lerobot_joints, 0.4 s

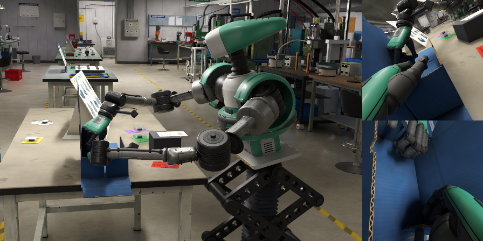R joints 76 42 -62 98 62 -60 -6, 612 -95 34, 21 -8 -97, 60 79 7, 15, tips 17 23 107, 18 63 108, 6 44 75, -10 41 59, -21 38 58. L joints 76 36 -64 64 131 -74 -72, 570 85 13, -19 -45 -87, -7 89 -45, 0, tips 62 -97 80, 23 -80 105, 5 -84 111, -13 -79 106, -32 -68 91. Torso joints 155. Base. Camera 705 1525 494, -25 -95 -20, -97 25 3
{"right_j1.pos": 76.1, "right_j2.pos": 42.2, "right_j3.pos": -61.8, "right_j4.pos": 98.3, "right_j5.pos": 62.4, "right_j6.pos": -59.6, "right_j7.pos": -5.8, "right_grip.pos": 16, "right_thumb_x.pos": 16.9, "right_thumb_y.pos": 23.0, "right_thumb_z.pos": 107.0, "right_index_x.pos": 17.7, "right_index_y.pos": 63.0, "right_index_z.pos": 108.1, "right_middle_x.pos": 6.4, "right_middle_y.pos": 43.9, "right_middle_z.pos": 75.1, "right_ring_x.pos": -10.1, "right_ring_y.pos": 41.2, "right_ring_z.pos": 59.2, "right_little_x.pos": -21.0, "right_little_y.pos": 37.5, "right_little_z.pos": 58.3, "left_j1.pos": 76.1, "left_j2.pos": 36.1, "left_j3.pos": -64.3, "left_j4.pos": 64.0, "left_j5.pos": 131.1, "left_j6.pos": -74.0, "left_j7.pos": -72.4, "left_grip.pos": 0, "left_thumb_x.pos": 61.6, "left_thumb_y.pos": -96.6, "left_thumb_z.pos": 79.9, "left_index_x.pos": 23.3, "left_index_y.pos": -80.5, "left_index_z.pos": 104.8, "left_middle_x.pos": 4.6, "left_middle_y.pos": -84.1, "left_middle_z.pos": 111.4, "left_ring_x.pos": -13.5, "left_ring_y.pos": -78.5, "left_ring_z.pos": 106.1, "left_little_x.pos": -31.5, "left_little_y.pos": -68.4, "left_little_z.pos": 91.0, "t1.pos": 155.3, "forward.pos": 0.0, "left.pos": 0.0, "turn_left.pos": 0.0}

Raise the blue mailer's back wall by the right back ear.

{"right_j1.pos": 76.0, "right_j2.pos": 41.1, "right_j3.pos": -62.2, "right_j4.pos": 95.7, "right_j5.pos": 63.7, "right_j6.pos": -59.4, "right_j7.pos": -7.3, "right_grip.pos": 13, "right_thumb_x.pos": 17.8, "right_thumb_y.pos": 26.6, "right_thumb_z.pos": 107.0, "right_index_x.pos": 17.5, "right_index_y.pos": 63.4, "right_index_z.pos": 108.2, "right_middle_x.pos": 6.6, "right_middle_y.pos": 44.0, "right_middle_z.pos": 74.9, "right_ring_x.pos": -10.2, "right_ring_y.pos": 41.6, "right_ring_z.pos": 69.0, "right_little_x.pos": -20.6, "right_little_y.pos": 39.5, "right_little_z.pos": 65.5, "left_j1.pos": 74.9, "left_j2.pos": 34.6, "left_j3.pos": -64.4, "left_j4.pos": 60.8, "left_j5.pos": 131.7, "left_j6.pos": -74.9, "left_j7.pos": -74.5, "left_grip.pos": 0, "left_thumb_x.pos": 65.8, "left_thumb_y.pos": -93.2, "left_thumb_z.pos": 80.8, "left_index_x.pos": 23.2, "left_index_y.pos": -80.7, "left_index_z.pos": 104.9, "left_middle_x.pos": 4.6, "left_middle_y.pos": -84.5, "left_middle_z.pos": 111.5, "left_ring_x.pos": -13.5, "left_ring_y.pos": -78.4, "left_ring_z.pos": 106.1, "left_little_x.pos": -31.5, "left_little_y.pos": -68.4, "left_little_z.pos": 91.2, "t1.pos": 153.8, "forward.pos": 0.1, "left.pos": 0.2, "turn_left.pos": 0.0}
